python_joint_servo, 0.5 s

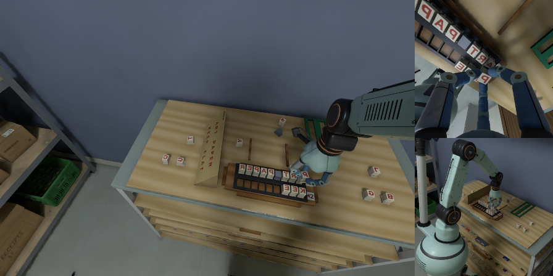R joints 2 8 120 0 42 76, 380 -13 958, 1 -1 -100, 21 -98 1, 19, tips 0 -15 145, 17 8 146, -17 8 146. Torso joints 248. Base. Camera 48 225 1489, 61 12 -78, 20 -98 0
arm.servo_j([0.030, 0.141, 2.096, -0.003, 0.731, 1.329])
arm.gripper.move(0.019)
arm.move_thumb(0.000, -0.015, 0.145)
arm.move_index(0.017, 0.008, 0.146)
arm.move_middle(-0.017, 0.008, 0.146)
torso.move(0.248)
base.move(0.000, 0.000, 0.000)

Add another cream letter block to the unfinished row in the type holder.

arm.servo_j([-0.151, 0.092, 2.196, -0.040, 0.687, 1.748])
arm.gripper.move(0.004)
arm.move_thumb(0.000, -0.011, 0.143)
arm.move_index(0.006, 0.005, 0.141)
arm.move_middle(-0.006, 0.004, 0.141)
